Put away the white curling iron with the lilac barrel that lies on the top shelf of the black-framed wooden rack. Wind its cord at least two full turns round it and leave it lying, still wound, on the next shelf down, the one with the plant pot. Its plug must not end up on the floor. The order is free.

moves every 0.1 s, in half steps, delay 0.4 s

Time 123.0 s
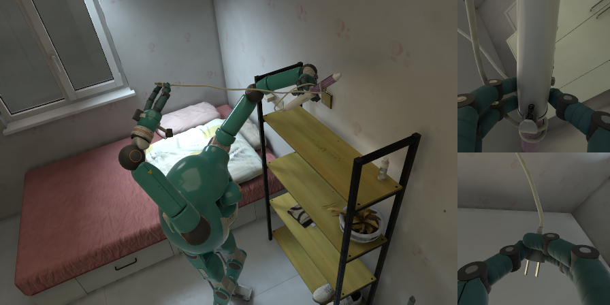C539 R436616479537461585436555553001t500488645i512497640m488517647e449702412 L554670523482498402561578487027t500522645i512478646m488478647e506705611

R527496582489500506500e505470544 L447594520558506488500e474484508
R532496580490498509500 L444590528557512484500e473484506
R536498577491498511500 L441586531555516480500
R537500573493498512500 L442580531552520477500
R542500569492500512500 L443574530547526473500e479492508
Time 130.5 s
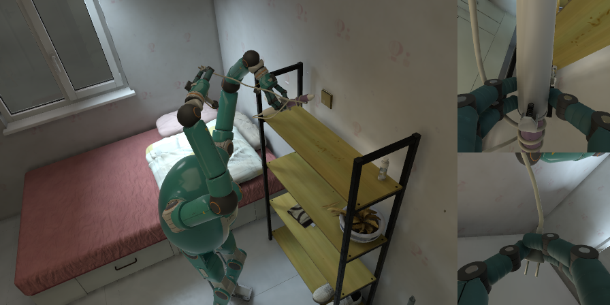C539 R464628522521492598431569520002t500488645i512498641m488517647e469699437 L533694548549577458562504579027t500522645i512478646m488478647e479697624

R538498517497512521500 L462548483541540481500e501500498
R541498512497514521500 L462544483539542480500
R547500503498514523500 L456538481536544479500
R549500498500514524500 L451534478533546480500
R556504488504514526500e493492501 L446528474530548483500
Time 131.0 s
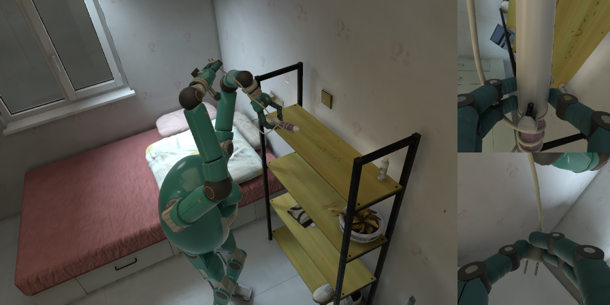C539 R472627531529504595422559522006t500487646i512503643m488517647e466692444 L524711545552582478579463549027t500522645i512478646m488478647e478696623

R558506478505516528500t500510495i500499499m500482492 L441522470527550484500
R562508464506518531500t500513494i500497499m500480491 L433514464522554486500
R565512452510516533500t500515493i500495498m500478490 L426506460516556488500
R568516436514514537500 L418494459510556487500e497502503
R569520419517514540500 L411482458505558485500e498504505
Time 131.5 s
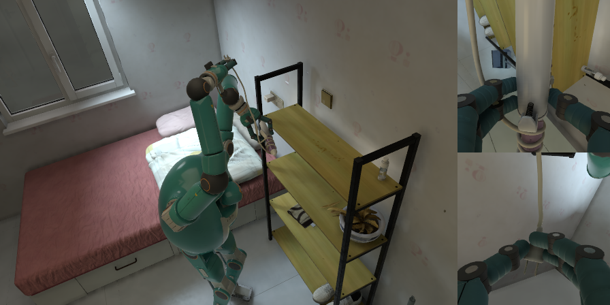C539 R486628530540512591414540533006t500487646i512503643m488517647e464690446 L511721539559578480580439499027t500522645i512478646m488478647e475695623

R566524405521512542500 L410470460497556483500
R556524402526508540500t500515493m500477489 L416460467490550483500
R543522418522504534500t500517492i500497498m500475488 L434462477488536484500
R529518440515502524500t500519491i500496498m500473488 L456470487490524489500
R515510472508502512500t500520490i500495497m500472486 L476482494493514495500
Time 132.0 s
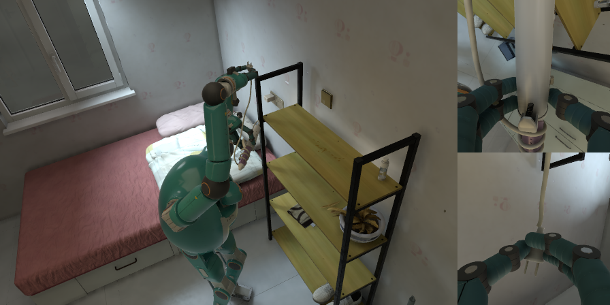C539 R504632514547517586412505547003t500488645i512499642m488517647e466694440 L490720528554573458557431456027t500522645i512478646m488478647e473696624

Ri500496498
R500498500
hold
hold
R509510489506498507500 L493494501501502498500
